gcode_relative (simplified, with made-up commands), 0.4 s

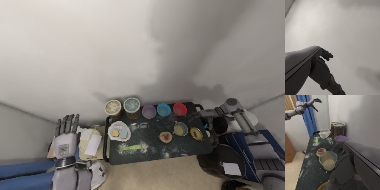R 335 -441 165, -49 36 -79, 58 81 1, 96, tips 15 -24 117, 27 117 117, 5 118 118, -17 118 115, -41 108 99. L 405 291 365, 86 16 -49, -51 20 -84, 96, tips 15 12 123, 26 -105 124, 5 -106 125, -16 -106 122, -40 -102 103. Base. Head -10 58. Camera 228 -12 852, 52 -9 -85, -17 -99 0

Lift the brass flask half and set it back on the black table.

T1 G91 G1 X-9.4 Y-6.3 Z0.3 A-5.0 B-7.3 C14.3 S96.0
